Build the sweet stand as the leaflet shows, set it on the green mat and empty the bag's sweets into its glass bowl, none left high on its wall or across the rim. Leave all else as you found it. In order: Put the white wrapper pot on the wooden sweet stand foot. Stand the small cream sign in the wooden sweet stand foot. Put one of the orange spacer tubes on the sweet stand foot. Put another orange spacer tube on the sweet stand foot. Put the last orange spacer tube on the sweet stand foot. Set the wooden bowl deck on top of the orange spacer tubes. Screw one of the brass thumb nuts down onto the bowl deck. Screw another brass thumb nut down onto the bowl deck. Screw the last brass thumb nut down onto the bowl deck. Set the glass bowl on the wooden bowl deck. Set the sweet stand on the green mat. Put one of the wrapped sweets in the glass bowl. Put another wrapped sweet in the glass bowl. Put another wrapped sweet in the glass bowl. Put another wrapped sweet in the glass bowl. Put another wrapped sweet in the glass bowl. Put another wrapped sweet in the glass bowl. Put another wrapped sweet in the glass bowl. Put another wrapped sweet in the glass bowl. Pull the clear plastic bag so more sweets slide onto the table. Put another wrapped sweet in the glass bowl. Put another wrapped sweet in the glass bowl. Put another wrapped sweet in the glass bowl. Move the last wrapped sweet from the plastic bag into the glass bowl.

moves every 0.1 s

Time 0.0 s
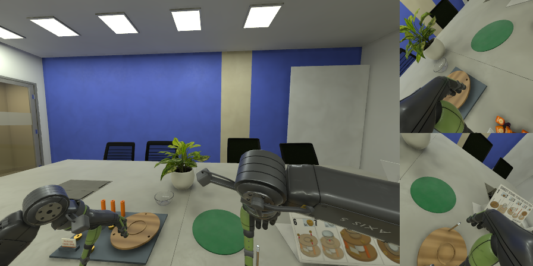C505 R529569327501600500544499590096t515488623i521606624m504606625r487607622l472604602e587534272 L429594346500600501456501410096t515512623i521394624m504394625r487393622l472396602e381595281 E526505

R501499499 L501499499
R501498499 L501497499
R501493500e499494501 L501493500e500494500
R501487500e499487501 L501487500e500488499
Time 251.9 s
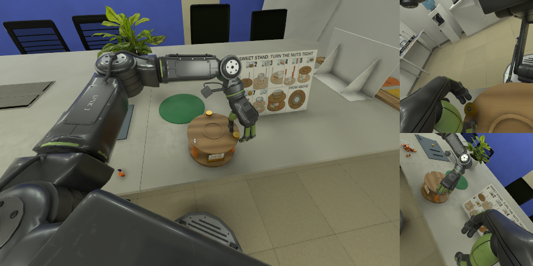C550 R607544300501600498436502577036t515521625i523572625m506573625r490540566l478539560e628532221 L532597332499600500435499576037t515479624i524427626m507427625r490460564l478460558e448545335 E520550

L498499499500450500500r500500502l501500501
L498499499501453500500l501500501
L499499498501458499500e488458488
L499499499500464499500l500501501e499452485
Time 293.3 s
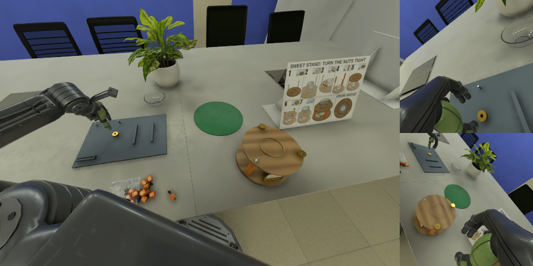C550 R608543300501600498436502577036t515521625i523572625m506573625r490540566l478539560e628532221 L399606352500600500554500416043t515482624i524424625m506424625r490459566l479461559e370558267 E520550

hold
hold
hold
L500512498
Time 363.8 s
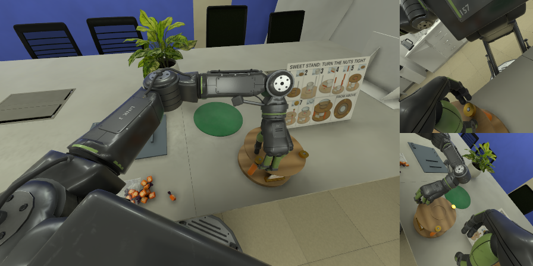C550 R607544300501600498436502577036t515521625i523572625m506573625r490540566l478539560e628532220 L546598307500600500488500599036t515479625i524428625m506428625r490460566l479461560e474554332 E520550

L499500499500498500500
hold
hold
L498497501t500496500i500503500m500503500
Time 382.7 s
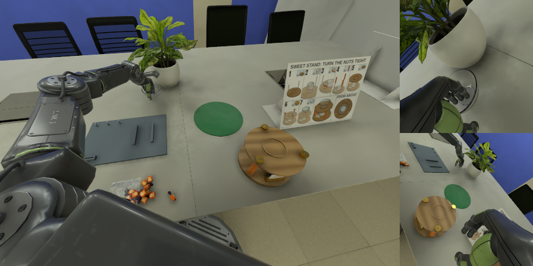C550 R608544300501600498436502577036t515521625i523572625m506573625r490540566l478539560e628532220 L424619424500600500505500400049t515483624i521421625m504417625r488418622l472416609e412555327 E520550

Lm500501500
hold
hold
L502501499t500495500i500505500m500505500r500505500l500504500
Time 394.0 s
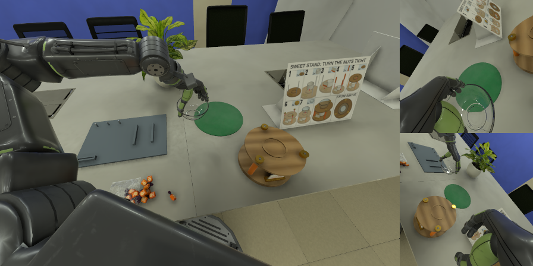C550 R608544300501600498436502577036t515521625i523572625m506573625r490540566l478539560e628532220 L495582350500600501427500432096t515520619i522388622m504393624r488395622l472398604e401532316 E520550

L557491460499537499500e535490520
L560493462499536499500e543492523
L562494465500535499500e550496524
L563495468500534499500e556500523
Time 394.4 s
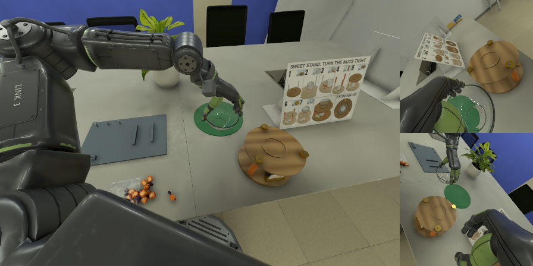C550 R608544300501600498436502577036t515521625i523572625m506573625r490540566l478539560e628532220 L517580337499600501404500472096t515520619i522388622m504393625r488396622l472398604e419529325 E520550

L564497470499534499500e563505521
L566499473499532499500e568512518
L566500476499530498500e572516512
L560502480499526498500
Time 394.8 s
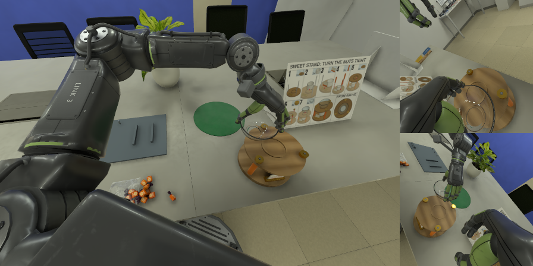C550 R608544300501600498436502577036t515521625i523572625m506573625r490540566l478539560e628532220 L548579325500600500403500525096t515520619i522388622m504393625r488396622l472398604e447532333 E520550

L553505484500522499500
L541508488500516499500t499492502i498515505
L528510492500511499500
L513506496500506499500
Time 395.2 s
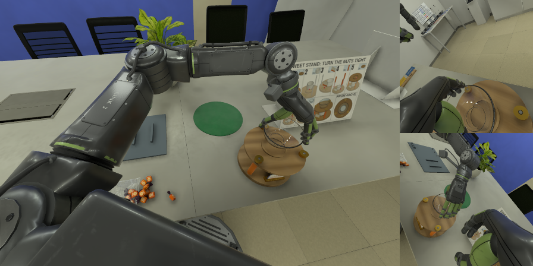C550 R607544300501600498436502577036t515521625i523572625m506573625r490540566l478539560e627532220 L563583321500600500411500545096t515520619i521389622m504393625r488396622l472398604e469540332 E520550

hold
hold
hold
L499499499
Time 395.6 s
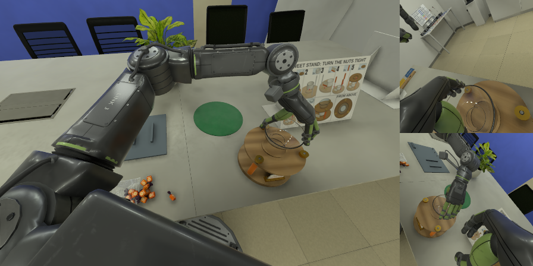C550 R607544300501600498436502577036t515521625i523572625m506573625r490540566l478539560e628532220 L564584321500600500411500546096t515520619i521389622m504393625r488396622l472398604e470541332 E520550

L499501499
L499503498
L498503497500500501500
L497503496
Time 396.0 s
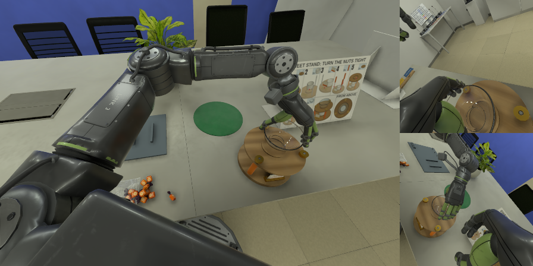C550 R607544300501600498436502577036t515521625i523572625m506573625r490540566l478539560e627532220 L564585320499600500411499546096t515520619i521389622m504393625r488396622l472398604e470541332 E520550

L497503496e501499500
L497504497499500501500e501500500
L498503498e502499499
L499504498e502500499
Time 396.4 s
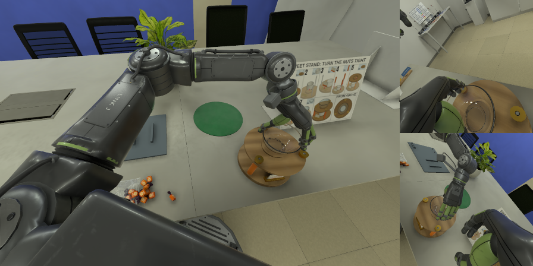C550 R607544300501600498436502577036t515521625i523572625m506573625r490540566l478539560e627532220 L564587319498600499411499546096t515520619i521389622m504393625r488396622l472398604e470541332 E520550

L499503499e501503500
L499502499
L499503500
L499503499
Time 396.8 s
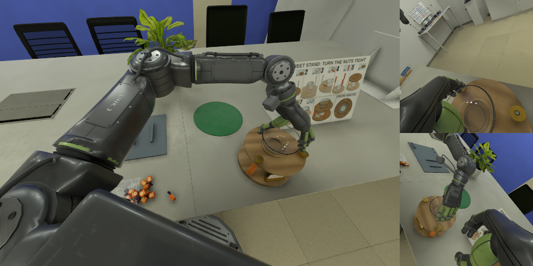C550 R607544300501600498436502577036t515521625i523572625m506573625r490540566l478539560e627532220 L564589319498600499411499546096t515520619i521389622m504393625r488396622l472398604e470542332 E520550

L498502499
L498502499
L499498499
Lt499493502i499513504r500504501
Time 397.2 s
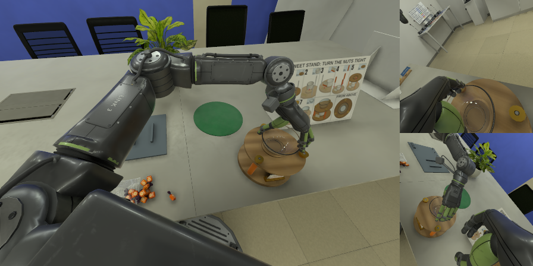C550 R607544300501600498436502577036t515521625i523572625m506573625r490540566l478539560e627532220 L564590319498600499411499546096t515520618i521389622m504393625r487396622l472398604e470543332 E520550

hold
hold
hold
hold
L498499500i499510504r500503501
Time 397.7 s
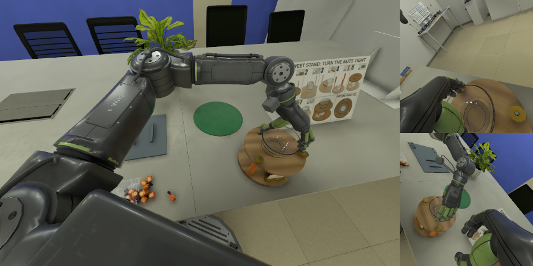C550 R607544300501600498436502577036t515521625i523572625m506573625r490540566l478539560e627532220 L564590319498600499411499546096t515520618i521389622m504393625r487396622l472398604e470543332 E520550

Lt498498501i500504501m500501500r500501500
Lt500501499i500500499m500499499r500499500l500499499
Lt502503498i500498498m500497498r500497499l500497498
Lt500504497i500495497m500495497r500495498l500495497
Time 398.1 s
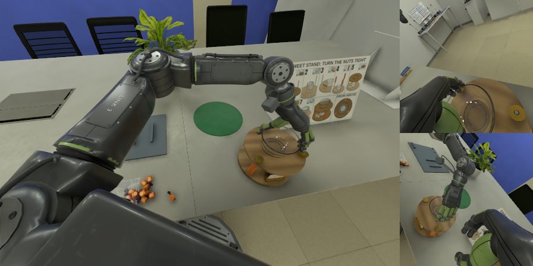C550 R607544300501600498436502577036t515521625i523572625m506573625r490540566l478539560e627532220 L564590319498600499411499546096t516523617i521388620m504391623r487394621l472397602e470543332 E520550

Lt501511492i500482486m500483489r500478485l499486490
Lt498511491i500486490m500486491r501481487l498483486
Lt499506494i500491492m500488492r501486491
Li500499499m500494496r500495496l499493493
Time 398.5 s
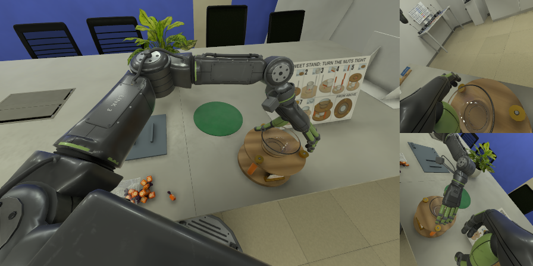C550 R607544300501600498436502577036t515521625i523572625m506573625r490540566l478539560e627532220 L564590319498600499411499546096t515534609i521373610m504376613r488374609l470379589e470543332 E520550

Lt500499501l500497497
L499498499
L499491499
L499483500
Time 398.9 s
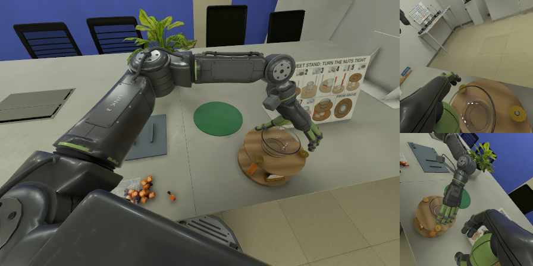C550 R607544300501600498436502577036t515521625i523572625m506573625r490540566l478539560e627532220 L564588319498600499411499546096t515533610i521374610m504373612r487373607l470378587e470542332 E520550

L498475500
L498471499
L499471499
L499474499e503486496
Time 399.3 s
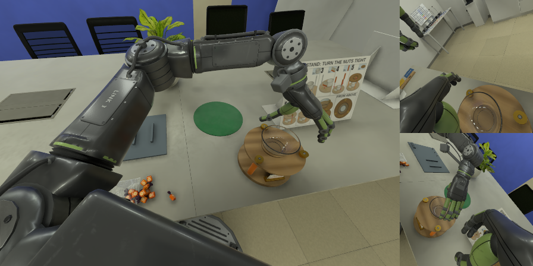C550 R607544300501600498436502577036t515521625i523572625m506573625r490540566l478539560e627532220 L564576319498600499411499546096t515533610i521374610m504373612r487373607l470378587e470538331 E520550

L499484500
L498494500
hold
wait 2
Lt500499501i500502502m500501500r500501501
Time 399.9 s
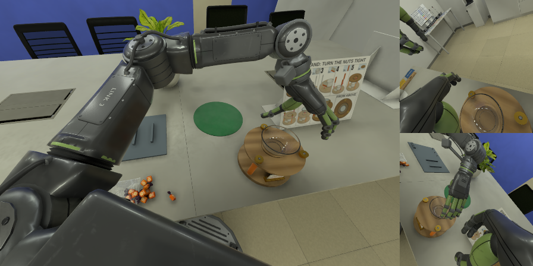C550 R607544300501600498436502577036t515521625i523572625m506573625r490540566l478539560e627532220 L564574319498600499411499546096t515533610i521374610m504373612r487373607l470378587e471535330 E520550

Lt502494506i501508507m501505504r499515505l500506506
Lt502487510i502515511m502512509r500561502l502535519
Lt499482511i502516511m502516512r502582473l507571506
Lt501485508i502511507m502516510r503566455l508575474
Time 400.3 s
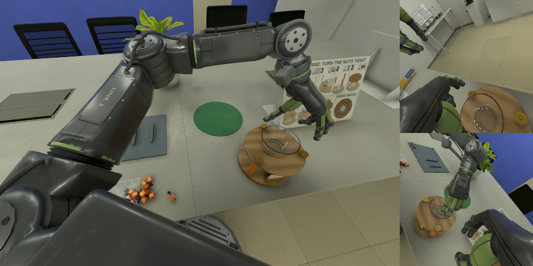C550 R607544300501600498436502577036t515521625i523572625m506573625r490540566l478539560e627532220 L564574319498600499411499546096t516518620i523388622m506386622r488446599l475431603e471535330 E520550

Li501508504r502529458l506548458
Lt499496502
Lr501501494l501500485
R498500499500498499500t500504500i501496500m500496500 L499497500500498500500t498495501i500505501m500505500r501500498
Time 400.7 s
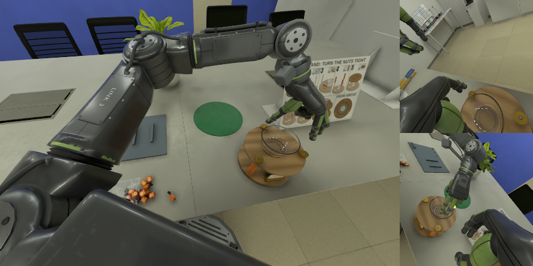C550 R607544300501600498436502577036t515521625i523572625m506573625r490540566l478539560e627532220 L564574319498600499411499546096t515512623i524394624m507394626r490460567l479461562e471535330 E520550

R494509499497487497500t500505499i500499500m500498500 L497490503502489504500t499486501i500512501m500512500l500500496
R488520498494473494500t500504500i500497500m500497500 L494483507504478508500t500486501i500514501
R486525498493465491500t500505499i500498500m500498500 L490485513503470511500t500489501i500512500m500512500e498465488
R486525497494462489500t500500501i500498500 L487491518502467512500i500512500m500512500e499468487
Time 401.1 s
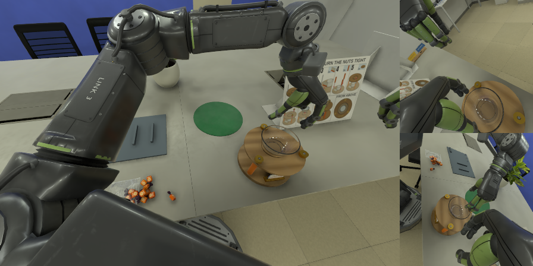C550 R604551300511599493415513551028t515526624i523569625m506569625r490540566l478539560e627532227 L561569322488599500403488519076t515499626i524409626m507406625r490460567l478461559e469525327 E520550

R486524496496461488500t500505499i500498499m500497499r500500499l500500499 L486498520501466513500t500498499i500511500m500512500e503475487
R486522496497461488500t500498500i500500501m501500500r500501500l501500500 L487503520500466513500t500499498i500512500m500512500e508482488
R488521496499462488500i500501500r500500501 L488506519498466513500t500493499i500512500m500512500e511488490
R488521495500461488500r500500501 L488508518496466512500t500490500i500512500m500512500e513493492
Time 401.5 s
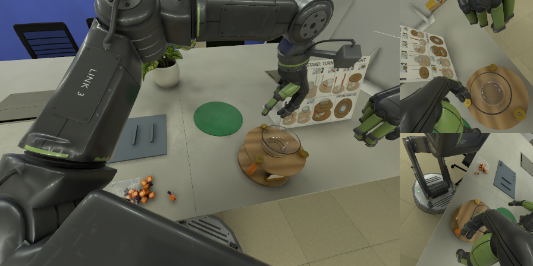C550 R600563298533594504406534490027t515526624i524568625m507568625r490540566l479539560e626531235 L555570332471595486412468464053t515493625i524425626m507423626r490460567l478461559e472517322 E520550

R489521494502461488500 L488510517495466512500t500489500i500505500m500507500e514498493
R489520494504462489500 L488511517494467511500t500489500i500505500m500506500e515502495
R490519494506462490500 L489511516492467510500t500490500
R491520494508461491500 L488513516491466509500t500500499i500502500m500501500
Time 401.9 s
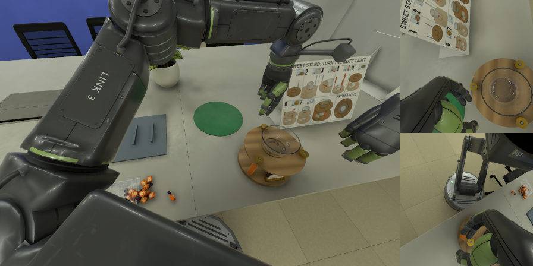C550 R596572297539587532433550445028t515525624i524569625m507568625r490540566l479539560e626533237 L550575338470587460445450433034t515480625i524431626m506431626r490460567l478461559e477517321 E520550

R491521494509461492500 L488515515490466508500t501495499i500504499m500504499r500500499
R492521494510461493500e506511483 L488516514489466506500t500499500i500501500m500501500
R492520494511462495500e506512478 L488517513488466505500t501491499i500503499m500504499r500500499l501499499
R493520494511462496500 L488518513488466503500t501486498i499505499m500505498r500500497l501499497
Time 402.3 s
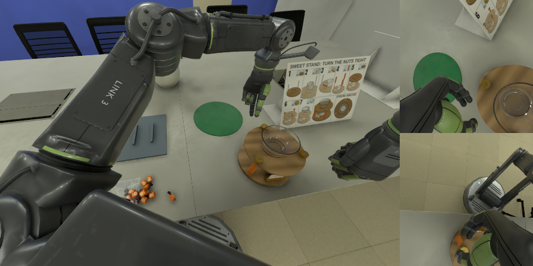C550 R593580296523577559472563428028t515525624i524569625m507568625r490540566l479539560e628538229 L547581343487577438483437425029t515478624i524433625m506433625r490460566l479461559e478524323 E520550

R493522495512461498500 L488519511488466501500t500499500i500499500m500499500r500500501l500500501
R494523496512461499500 L488521509488467500500t499502501i500497501r500500501
R494524496512462501500 L489523507488467499500l500500502
R493525496512462503500 L490525506488467497500e472521515
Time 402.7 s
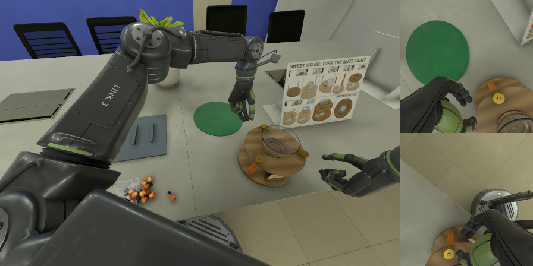C550 R588591295479563575517578439029t515525624i524569625m507568625r490540566l479539560e630547215 L543591347527563427521422441028t515475624i524432626m507432625r490460566l479461560e470531329 E520550

R493525497511463504500 L492525503489469496500e468524514
R493524498509466505500 L493523502491473496500
R496515498506479503500 L496514500495484497500
R498505498502492501500
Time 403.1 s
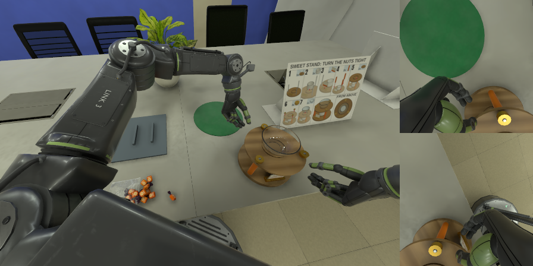C550 R586599294448553567533585459029t515525624i524569625m507568625r490540566l479539560e629553203 L543599348553553433533415458028t515475624i524432626m507432625r490460566l479461560e459539334 E520550

L500499499500499499500
R499499500
L498499500500500500500
hold
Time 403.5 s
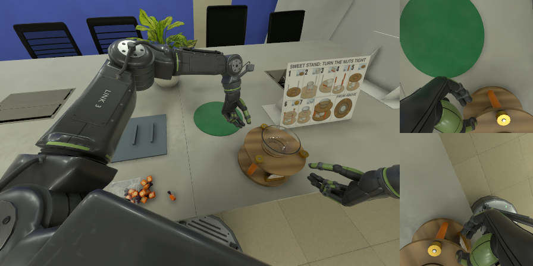C550 R585599294447553566533585458029t515525624i524569625m507568625r490540566l479539560e629553204 L542599348553553434533415459028t515475624i524432626m507432625r490460566l479461560e459539334 E520550

L499499499
R498498499
R497497499
hold
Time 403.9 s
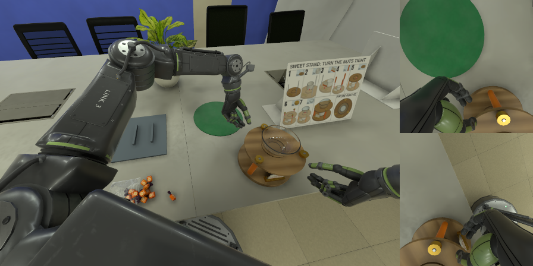C550 R585599294447553566533585458029t515525624i524569625m507568625r490540566l479539560e629553204 L543599348553553434533415459028t515475624i524432626m507432625r490460566l479461560e459539334 E520550

hold
hold
R495503500t500501500i500501500 L504503495t500499500i500501500m500501500
R491506501500501500500t500505499i500498500m499497499r500500499l500500499 L508506490
R490506505t500501500m500499500l500501500 L509507488
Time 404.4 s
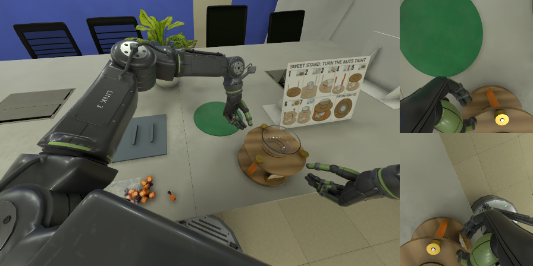C550 R583600295448553567533585458027t515526624i524569625m507568625r490540566l479539560e630553205 L545601346553553434533415459027t515475624i524433626m506433625r490460566l479461560e460539334 E520550

R491504508t500505499m500497499l500500499 L508504489t500499500
R491502510t500498501i500501501m500501501l500500501 L507501489
R491500511i500500501r500500501 L507499489
R491499510 L507499489
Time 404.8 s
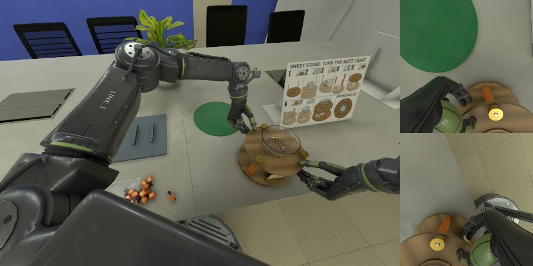C550 R580602299448553567533585458026t515527624i524568626m506567625r490540566l479539560e630552212 L548602342553553434533415459026t515474624i524433626m506433625r490460566l479461560e462540333 E520550

R491499509 L506499490
R493499507i500500499e500495512 L505498491
R494498505 L504498493
R496498503
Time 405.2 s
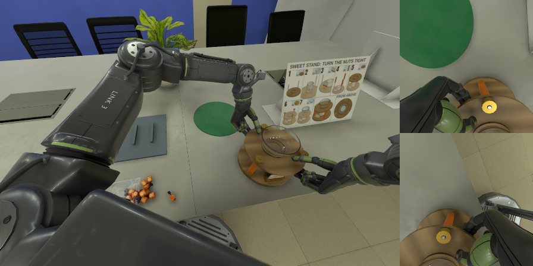C550 R577602302448553567533585458026t515526625i523567625m506568626r490540566l479539560e631551217 L551602338553553434533415458026t515474624i524433626m506433625r490460566l479461560e464539333 E520550

hold
hold
hold
Rt500506500i500496501m500494500 Lt500495500i500506500m500505500
hold
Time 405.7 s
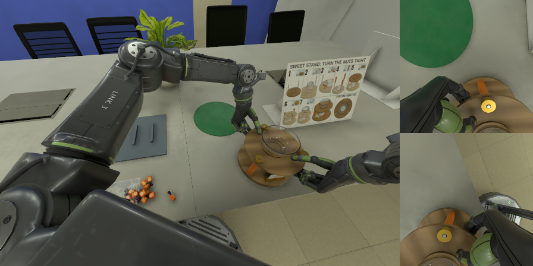C550 R577602303448553567533585458022t515528625i524566626m506565626r490540566l479539560e631551218 L551602338553553434533415458021t515472624i524436626m506435625r490460566l479461560e464539333 E520550

Rt500506500i500495500m500494500 Lt500495500i500506500m500505500
Rt500505500i500493500m500494500 Lt500496500i500506500m500505500
Rt500505500i500493500m500494500 Lt500496500i500506500m500505500
Rt500505500i500499500m500499500 Lt500496500i500506500m500505500
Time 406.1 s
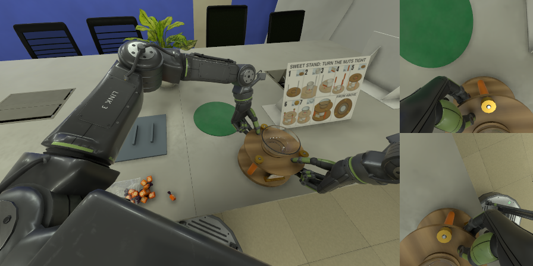C550 R577602302448553567532585458011t515535625i524561627m506559626r490540566l479539560e631551217 L551603338553553434533415459010t515467625i524441626m506441625r490460566l479461560e464539333 E520550

Rt500505500m500500499 Lt500495500i500501499m500505500
Rt500504498i499493498m500496498r500500499l500500499 Lt500500499m500505500
Rt501510496i499488497m500491496r500500497l500500498 Lt500492497i499507497m500503498r500500499l500500499
Rt501516493i498485495m499487494l501500497 Lt501486495i498511497m499506496r500500497l500500497
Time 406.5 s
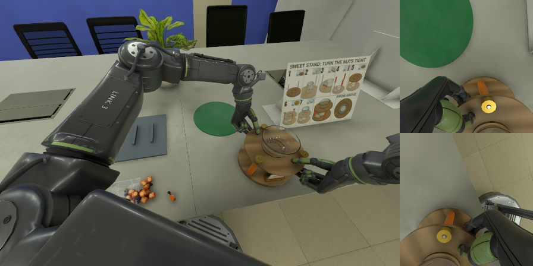C550 R577602302448553567532585458008t515537624i524561626m507559626r490540565l479539559e631551217 L551603338553553434533415459008t515466624i524442625m507443626r490460566l479461559e464539333 E520550

Rt502518493m499488495r500500497 Lt502480493i497513496m499509494
Rr500500497l501501497 Lr500500497l501500497
R499492499t502518493r500500497 L499493499r500500497l501499498
R499484499i498489497r500500497l500500498 L498485499i498512496l501499498
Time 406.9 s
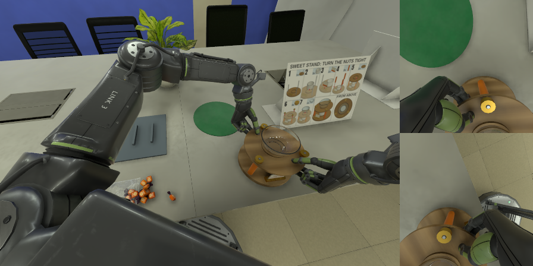C550 R577601302448553567532585458005t515538624i524558625m506558626r491540561l479540555e630551217 L551601338553552433533415459005t515463624i523443626m507443625r490460562l479460556e463539333 E520550

R501475501500498499500r500500497l500500498 L498475499501498500500r500500497l500500498e499485497
R506468504500494499500 L497469498501495500500m499510495r500500497l500500498e496480496
R513468508500490500500m499487493r500501497l500501498 L499468497501491500500e495478495
R519472512500488500500 L503471498501489501500t503483494r500499497l500499498
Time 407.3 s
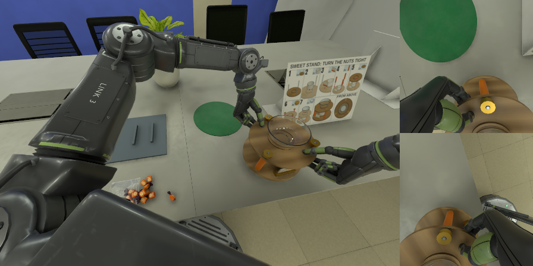C550 R581589305441552561536585462005t515538623i524558626m507558626r491540558l479540553e631548217 L552589337560553439536415462006t515463624i524443626m507442625r491460559l479460553e461531331 E520550

R524478515500488499500 L508477500501488501500
R528483517500487499500m499488494r499501499l500501498 L512483501500487500500
R529487519500487499500 L514488501500487500500m499511494r499499499l500499499
R529490519500487499500 L515490501501488501500
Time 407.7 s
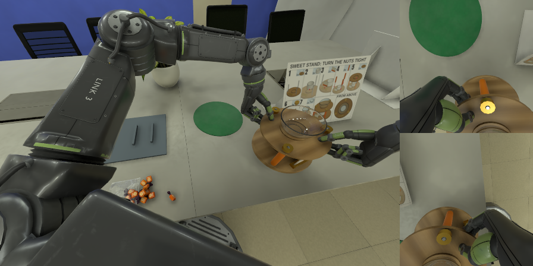C550 R593583312430552549543585470005t515538623i525558626m507558626r490541557l478541551e630547221 L558584338570553452543415470006t515463624i524443626m507442626r490459557l478459552e463526329 E520550

R530492519500487499500t503517494r500501499l500501499 L517492501501488501500e514499496
R531493520500487499500 L518493501501487500500r500498499e515502497
R528491520500489499500 L517492501500488500500e516499495
R522488516500491499500 L514488501500491500500
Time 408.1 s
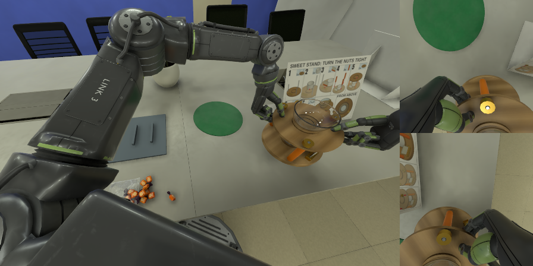C550 R605580320422552536547585478005t515538624i525558626m507558626r490542556l478542551e629545231 L566581340578553465548415478006t515463624i524443626m507442626r490457556l478458551e468526327 E520550

R514488510500494499500 L509488500501494500500
R505493503
hold
Rt504516493i497489496m498487493r500501500 L498497499500500501500
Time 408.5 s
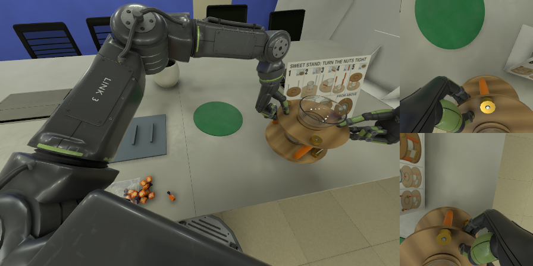C550 R608579322421552532548585480005t515538624i525558626m507558626r490542556l478542551e628545235 L568579340579552468548415480006t515463624i524443626m507442625r490457556l478458551e471524326 E520550

R499497499500500498500
hold
hold
hold
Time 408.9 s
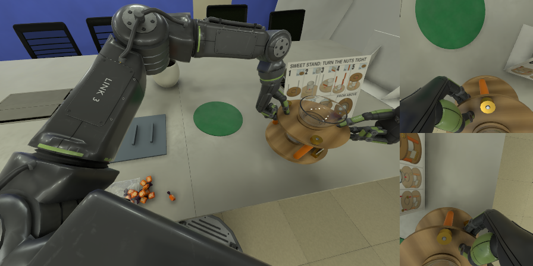C550 R608579322421553532549585480005t514538623i524558626m505558626r490543556l478542551e628544235 L568579340579553468549415480006t515463624i524443626m507442625r490457556l478458551e471524326 E520550

hold
L496497499
hold
L497497499
hold
